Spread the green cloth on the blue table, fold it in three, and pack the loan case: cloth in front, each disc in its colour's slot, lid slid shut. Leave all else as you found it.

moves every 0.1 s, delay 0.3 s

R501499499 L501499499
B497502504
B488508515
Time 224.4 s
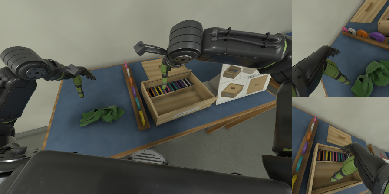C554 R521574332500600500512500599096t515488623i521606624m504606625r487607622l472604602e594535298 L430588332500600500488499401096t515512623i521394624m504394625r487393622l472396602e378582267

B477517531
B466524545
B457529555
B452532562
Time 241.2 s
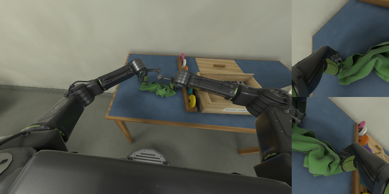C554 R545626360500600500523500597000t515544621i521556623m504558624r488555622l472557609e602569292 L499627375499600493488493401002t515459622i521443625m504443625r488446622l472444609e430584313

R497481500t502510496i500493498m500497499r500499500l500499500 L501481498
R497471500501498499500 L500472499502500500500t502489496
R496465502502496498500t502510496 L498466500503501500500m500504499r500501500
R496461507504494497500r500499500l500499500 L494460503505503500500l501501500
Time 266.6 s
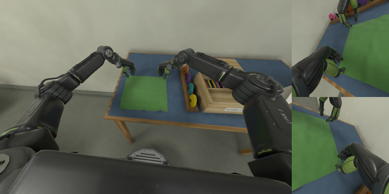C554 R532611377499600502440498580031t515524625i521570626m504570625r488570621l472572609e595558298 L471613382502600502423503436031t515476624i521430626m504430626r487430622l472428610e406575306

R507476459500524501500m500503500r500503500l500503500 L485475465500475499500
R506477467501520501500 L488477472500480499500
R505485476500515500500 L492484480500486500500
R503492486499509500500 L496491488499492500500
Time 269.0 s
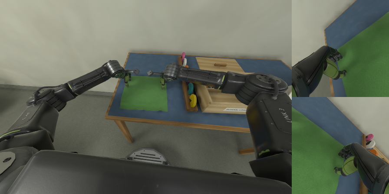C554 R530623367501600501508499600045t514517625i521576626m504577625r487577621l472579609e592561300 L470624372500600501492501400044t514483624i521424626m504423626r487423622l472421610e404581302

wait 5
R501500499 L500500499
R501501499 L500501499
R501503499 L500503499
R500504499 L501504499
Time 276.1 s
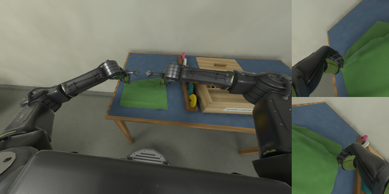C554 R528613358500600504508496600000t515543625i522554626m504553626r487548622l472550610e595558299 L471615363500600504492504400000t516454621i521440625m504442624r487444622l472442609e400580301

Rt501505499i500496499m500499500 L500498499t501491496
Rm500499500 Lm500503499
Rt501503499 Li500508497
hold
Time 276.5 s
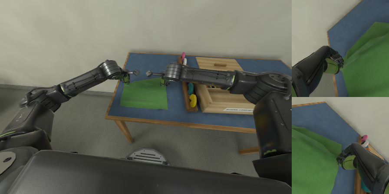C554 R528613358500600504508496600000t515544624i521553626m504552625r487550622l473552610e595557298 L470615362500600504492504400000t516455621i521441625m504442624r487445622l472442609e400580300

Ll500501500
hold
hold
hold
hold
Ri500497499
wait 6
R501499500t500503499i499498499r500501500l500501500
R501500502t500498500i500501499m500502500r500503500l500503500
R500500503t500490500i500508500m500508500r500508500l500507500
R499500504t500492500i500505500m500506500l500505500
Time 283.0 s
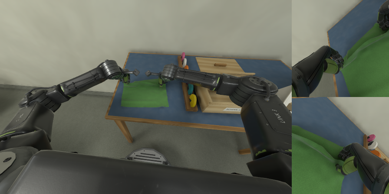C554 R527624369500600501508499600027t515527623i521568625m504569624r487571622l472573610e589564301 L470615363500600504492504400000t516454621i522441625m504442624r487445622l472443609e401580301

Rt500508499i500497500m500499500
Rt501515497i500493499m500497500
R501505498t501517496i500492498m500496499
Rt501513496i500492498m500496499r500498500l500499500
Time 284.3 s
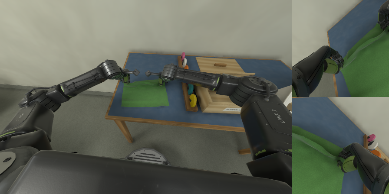C554 R527624369500600501508499600002t516543620i521560624m504562623r487561622l472563610e589564301 L471615363500600504492504400000t516454621i522441625m504442624r487445622l472443609e401580300

R501506497t501506498i500494499m500498500r500498500l500499500
Rl500499500
R500505497
Rt501507497i500493498m500498500r500499500l500498500
hold
Rr500499500
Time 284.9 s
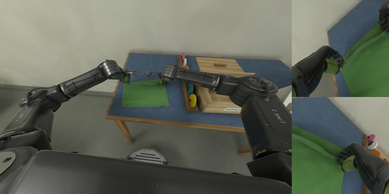C554 R527624369499600501508499600000t516544621i521559624m504559623r487558622l473560610e589564301 L471615363500600504492504400000t516454621i522441625m504442624r487445622l472443609e401580301

hold
Ri499493498
Rm500499500
Rt501508497
R501505497r500499500l500499500
Ri500492498m500499500
hold
L501499499
R501504497m500498500r500499500l500499500
R500503497t501509497 L502499499
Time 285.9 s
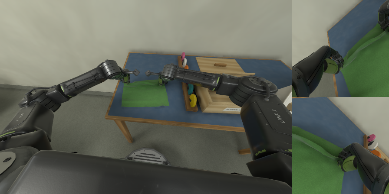C554 R527624369499600501508499600000t516544621i521558624m504557624r487555622l473557610e589564301 L471615363500600504492504400000t516454621i522441625m504442624r487445622l472443609e401580300

R500501497
R499497495499499499500i499492497m500498499 L502499500501499500500
R499491493500497499500t501509497i499491497r500499500l500499500 L501499500501498500500
R499484490502496500500 L500498499501497500500
R500478487503495500500 L498497497501495500500
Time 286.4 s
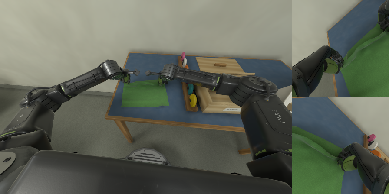C554 R527623367500600500507500600000t516545621i521558625m504557624r487555622l472557610e589564301 L471615363500600505493505400000t516454621i522441625m504442624r487445622l472443609e401580300

R500477482502495500500t501509496i500490497m500497499 L498494492501495500500
R501477477502497500500 L498490485500496500500
R501478472501498500500t501510496r500499500e513488494 L499487477500498500500
R501482469l500499500e512489494 L500486470
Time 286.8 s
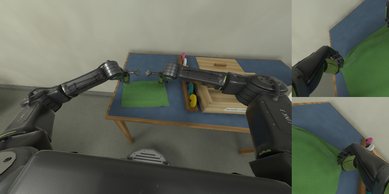C554 R527616363500600503501497600000t516545622i521558625m504557624r487554622l472556610e594560299 L470614361500600506499506400000t516454621i522441625m504442624r487445622l472443609e401580300

R501489466e510495494 L500490465
R501497464e509499494 L500498464
R501506465500500500500 L501506466
R501511468 L501511468
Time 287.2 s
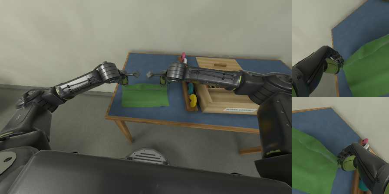C554 R527609348500600504499496600000t516545622i521558625m504556624r487553622l472555610e599557296 L470609348500600506501506400000t516454621i522441625m504442624r487445622l472443609e398579298

R501515472500500500500 L501515472500500500500
R501517477501500500500 L501518477501500500500
R500519480502500500500 L501519481502500501500
R500519482 L501519483
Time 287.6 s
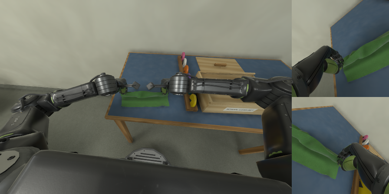C554 R527614335500600505499495600000t516545622i521558625m504556624r487553622l472555610e602560294 L470614335501600507501507400000t516454621i522441625m504442624r487445622l472443609e395582295

R501515486e500508498 L501516486499500500500e497505493
R501510490501500500500m501497499 L500511491496500500500e499501497
R500506494t501508496i499492497m501499499r500501500l500501500 L500506495t501493498i499507498m500502500r500499500l500499500
Rt500498500i500499499m500504500r500507500l500507500 L500502497498500500500t500504501i499501499m500497501r500495500l500494500
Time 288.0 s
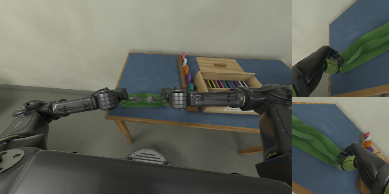C554 R527622329500600507499493600000t516545622i521558625m504556624r487553622l472555610e603565292 L470622329500600507501507400000t516454621i522441625m504442624r487445622l472443609e395587291

Rt499486502i500507500m500509501r500508499l500511500 Lt500515502i499494500m500492501r500490500l499489500
Rt499482502i500510500m500511501r500512500l500512500 Lt499519503i500492501m500491501r500490500l500489500
R500499499t499484502i500509501r500510500 Li500492501r500492500l501492500
Rt500492501l500505500
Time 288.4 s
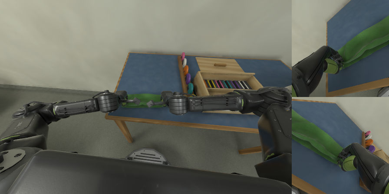C554 R527623328500600507499493600009t515538623i521561625m504562625r487559621l472563610e603566292 L470624328500600504501504400010t516463623i521438625m504437625r487438621l472435609e394587290

Li500499500
hold
hold
hold
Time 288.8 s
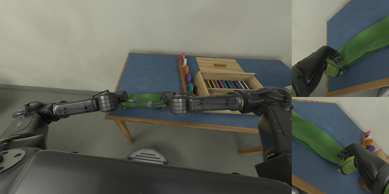C554 R527623328500600507499493600027t515526624i521568626m504568625r487568621l472570610e603566292 L470624328500600504501504400026t515474625i521433626m504433625r487432622l473430609e394587291

R500494499 L501495499
R501488500t500497500i500503500m500503500r500503500l500504500 L500489500t500503500i500497500m500496500r500497500l500497500
R501480502 L500481503497501501500
R500475506499499500500t500495500i500505500m500505500r500505500l500505500 L500475507495502501500t500505500i500496500m500496500r500496500l500496500
R500473516498497500500t500493500i500507500m500507500r500507500l500506500 L500473515498503500500t500507500i500493500m500494500r500493500l500493500
R501474526497495500500t500495500i500505500m500505500r500505500e502477502 L500474524502505500500t501505500i500495500m500496500r500496500l500496500
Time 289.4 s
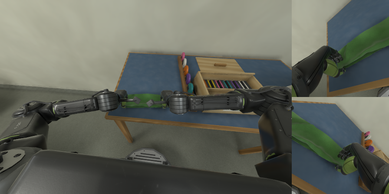C554 R527620328500600507499493600029t515525624i521569626m504569625r487570622l472572610e603564292 L470621328500600503501503400029t515475625i521431626m504431625r487430622l473428609e395585292

R501476533496493500500t500494500i500506500m500506500r500506500l500506500 L499477531502507500500t501507500i500493500m500493500r500493500l500493500
R500478536496493500500 L499479533500507500500
R500483528498494500500t500497500 L499484527499506500500e501487507
R500489518499496500500 L500490518499504500500t500501500
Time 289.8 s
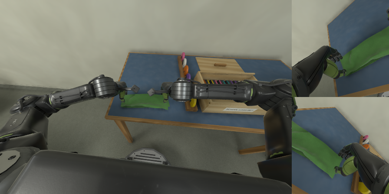C554 R527607339500600503492497600044t515518624i521576626m504577625r487577622l472579610e604555293 L470609339499600501493501400043t515482625i521424626m504424626r487424622l473422609e395579296

R501494508 L500494508
hold
hold
R500499499500500500500
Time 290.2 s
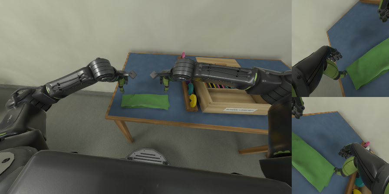C554 R527603347500600500486500599049t515515624i521579626m504579625r487580622l472582610e602552294 L470604347499600499487499401050t515486625i521421626m504421626r487420622l473418609e396575298

hold
hold
hold
hold
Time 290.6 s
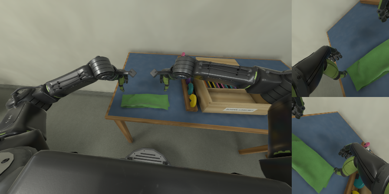C554 R527602348500600500486500599049t515515624i521579626m504579625r487580622l472582610e602552294 L470604347499600500487500401050t515486625i521421626m504421626r487420622l473418609e396575298

R501504493500503500500t500504500i500498500r500498500l500498500 L501504495500499500500t500496500i500502500m500501500r500502500l500502500
R501510487501507500500t501509499i500496499m500498500 L503510491500498499500t500491499i500504500m500503500r500503500l500503500
R501517483501511500500t500504500i500498500m500499500 L504518487501497499500t500496500i500502500m500502500
R501522481501513500500t500498500m500498500 L505523485501496500500t500501500l500501500
R501525484501510500500 L504524488500496500500
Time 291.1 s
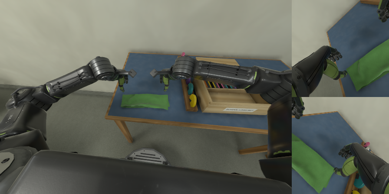C554 R527604346500600500489500599047t515517624i521578626m504579625r487579622l472580610e602554294 L470606346499600500488500401047t515484625i521422626m504421626r487421622l473419609e396577298

R501523490500506500500e496513501 L503523493
R501521496e496509501 L501521497
R500519499 L500518499
R500514499 L500514499
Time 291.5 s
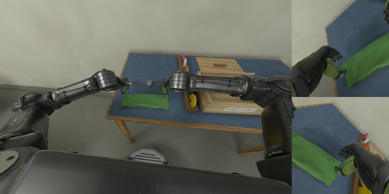C554 R527614339500600501505499600045t515517624i521577626m504577625r487578622l472580610e601560295 L472615341500600500493500400044t515482624i521423626m504423625r487423622l473421609e396582295

R500509499 L500509499
hold
hold
hold
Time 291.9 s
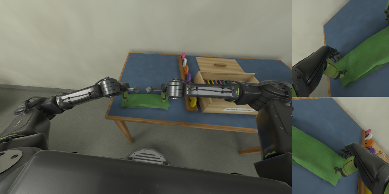C554 R527621339500600501506499600045t515517624i521577626m504577625r487578622l472580610e600563295 L472623341500600500493500400044t515483624i521423626m504423625r487423622l473421609e396585293

R501500499 L500500499
R501502499 L501502499
R500504499 L501503499
R500504499 L500503500
R500503499 L500503500
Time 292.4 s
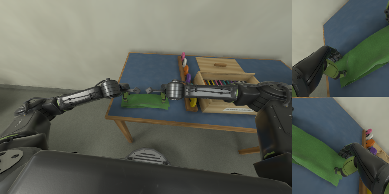C554 R528623339500600501506499600045t515517624i521577626m504577625r487578622l472580610e600564295 L472624341500600500493500400044t515483624i521423626m504423625r487423622l473421609e396585293

R500503499 L500504499
R500504499
L500505499
hold
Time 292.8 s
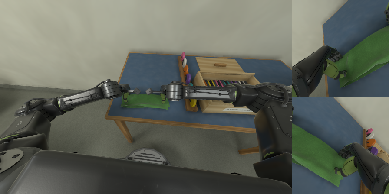C554 R527624339500600501506499600045t515517624i521577626m504577625r487578622l472580610e600565295 L472625341500600501493501400045t515483624i521423626m504423625r487423622l473421609e396586293

hold
hold
Rt501500501m500500501 L500504499499500500500m501501500
R501504499499500500500i500499500r500496500l500496500 L500504499498500500500i500501500r500504500l500504500
R501504500t501507500i500495500m500499500r500493500l500494500 L500503500498500500500t500493499i500505499m500502499r500506500l500506500
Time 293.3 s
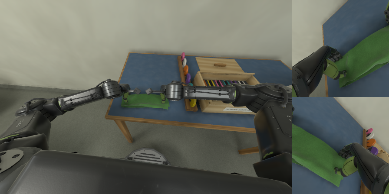C554 R527624340500600501506499600045t515517624i521577626m504577625r487578622l472580610e600565295 L472625342500600500493500400045t515483624i521423626m504423625r487423622l473421609e396586294

R501504501t501515498i500491499m500496499l501494500 L500503501t501485498i500508499m500504500
R501504502t502521496i500489498m500495499r500496500 L500504502t501480496i500510498m500505499r500503500l500503500
R501503502t502519496i500490498m500494499r500497500l500496500 L500503502t501484497i500509499m500505500r500503500l500503500
R500503502t501513497i500492499m500494500r500495500l500495500 L500503501t501489498i500508499m500506500r500505500l500505500
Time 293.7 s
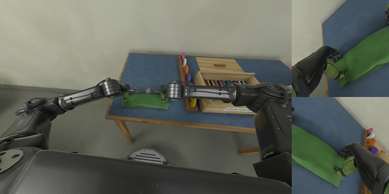C554 R527624340500600500506500600039t515520624i521573625m504575625r487572622l472574610e600565295 L472625342501600498493498400037t515478624i521427625m504425624r487428622l473426609e397586294

R500503502t500507498i500493499m500495500r500495500l500495499 L501503501t501494498i500506499m500505500r500505500l500505500
R500503501t500505499i500494499m500496500r500495500l500495499 L501503501t500495499i500506499m500505500r500505500l500505500
R500503500t500505499i500494499m500496500r500496500l500496500 L500503501t500495499i500505499m500504500r500504500l500504500
R500503501r500496500l500496500 L500503501r500503500l500503500
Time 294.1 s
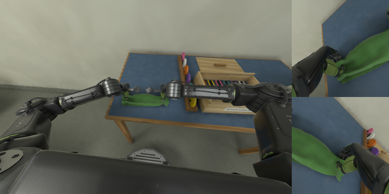C554 R527624341500600500506500600011t516539621i521563624m504567624r487567622l473569609e599565295 L472626343500600499493499400012t516462621i521437623m504432623r487433622l472431609e397586294

R500504502t500506498i499494499m500497500r500497500 L501503501t500495499i500504500m500503501r500503500l500503500
R500504502t500508498m500497500r500497500l500497500 L501504502r500503500l500503500
R501504502i500494499r500497500 L500504502t500494498i500504499m500503500r500503500l500503500
R501504503m500498500l500498500 L500504502t501493498i500504499r500503500l500503500
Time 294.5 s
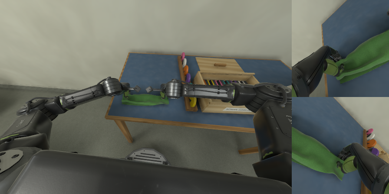C554 R527624343500600501506499600008t516538621i521560624m504562623r487562622l472563609e599565296 L472626345500600499493499400006t516460621i521441623m504437623r487438622l472436609e397586295

R501504503t501510497i500494499m500498500r500498500l500498500 L500504503t501492498m500502500
R501504503i500494498m500498500r500498500l500498500 L500504503i499504499
R501504504t501511496m500498500r500498500l500498500 L500504503t501491497i499505499m500502500r500502500l500501500
R501504504i500493498m500498500r500498500 L500504503m500502500l500501500
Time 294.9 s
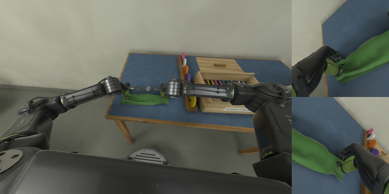C554 R527624344500600500506500600007t516538622i521559624m504561623r487559622l472561609e599565296 L472626346500600498493498400005t516460621i521442623m504439623r487441622l472439609e398586295

R501504503 L500504503m500502500l500502500
Rt501512496l500499500 Lt501490497i500505499m500502500r500501500
Rm500498500r500498500 Li500506499r500501500
Rl500499500 Lm500502500r500502500
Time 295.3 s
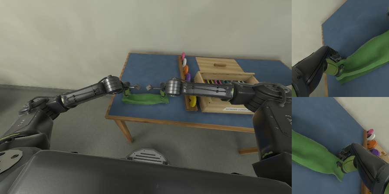C554 R528624345500600500506500600006t515538622i521558624m504559624r487558622l472559609e599565296 L472626347500600498493498400004t515460622i520443624m504441623r487442622l472440609e398586296

Rt501513496i499493498 Lt501489496i500506498m500503500l500502500
Rm500498499l500499500 Lt501488496i500507498r500502500
Rm500497499r500498499 Lm500503499
Rt502514495l500499500
Ri500492497 Lm500503499r500501500l501501500
R501503500 L500504500t502487495
R501502500 L500503500
R499499501 L501500500m500503499
R499496501l500499500 L502496500
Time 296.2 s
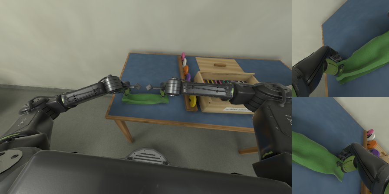C554 R528624345500600500506500600004t515538623i521557624m504557624r487556622l472557609e599565296 L472626347501600498493498400003t515460622i521444624m504442624r487445622l473444609e398586296

R498488500i499493498 L503488499i500508497m500503499r500501500
R498478499 L502479498
R499470498r500498500 L502470498i499508497l500501500
R500465498i499492498m500497500 L502465498m500503499
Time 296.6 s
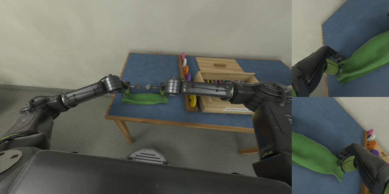C554 R527623345500600500506500600002t516540622i522557624m504557624r487556622l472557609e598564296 L473625347500600498493498400002t516460622i521443625m504442624r487446622l473444609e399585296

R502463495499500500500e502478501 L504462495499500501500
R503462491498500500500t501512495i499492497m500497499l501499500e505477499 L506461491498500501500
R507460485496500500500t501513496i500491497m500497499r501498500e507477497 L508459485497500501500
R510459479495500500500e510477493 L510458479497499500500e511476518
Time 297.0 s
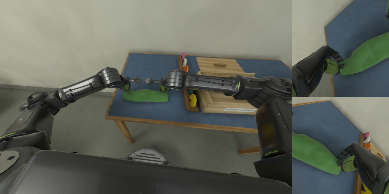C554 R527610344500600500506500600001t516540622i521557625m504557624r487555622l472556609e599557296 L473612346500600498494498400002t516460622i521443625m504443624r487446622l473445609e401580300

R512458476495500500500t501513495l500499500 L511458476496499501500e510463520
R512458475495500500500t501514495i499490497m501496499r500498499l500498500 L512456475495500501500e510452519
R512461476494500500500i499490496 L512459476495500501500e509449515
R511463478495499500500 L510462478495500501500e508449510
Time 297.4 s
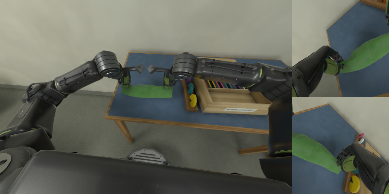C554 R530590336499600494506506600001t516541623i521557625m504557625r488554622l473555609e603547293 L478592338500600493495493400002t516460622i520443625m504443624r487446622l473445609e405569307

R508471483496499500500t501515494i499489496m500495498r500498500l500499500e504492495 L507471483e505459504
R505481488497500499500e503490496 L505480489497499500500e503472502
R502491494 L502490495e502485500
hold
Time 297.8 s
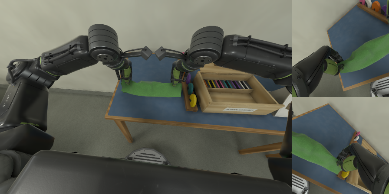C554 R534576327499599488505512599001t516541623i521557625m505557625r487553622l473553609e607539290 L482577330499599487495487401002t516460622i520443625m504443624r487446622l473445609e408549312

L500499499
hold
hold
hold
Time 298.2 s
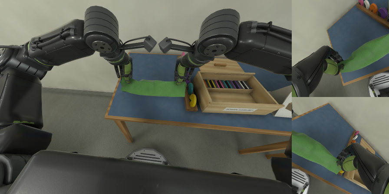C554 R535573325500599486505514599001t516541623i521557626m504556625r487552622l473553609e607537289 L482574328499599485496485401002t516460622i520443625m504443624r487446622l473445609e408545312

hold
B500498500
B501493500
B502485500
B503476500
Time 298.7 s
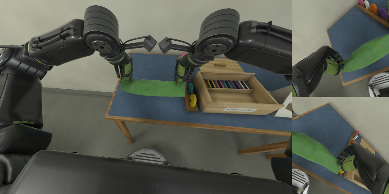C554 R535573325500599486505514599001t516541623i521557626m504556625r487552622l473553609e607537289 L483573328499599485496485401002t516460622i520443625m504443624r487446622l473445609e409545312

R505500499500500501500 B504468499
B505461499
R502499499 B506455500
B507450500
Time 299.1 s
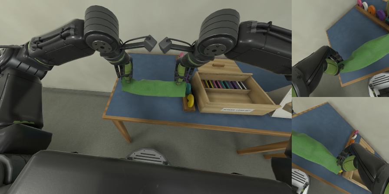C554 R536573325500599485505515599001t516541623i521557626m504556625r487552622l473553609e609538289 L483574328499599485496485401002t516460622i520443625m504443624r487446622l473445609e410545312

B507445499
B508441499
B508438499
B508435499
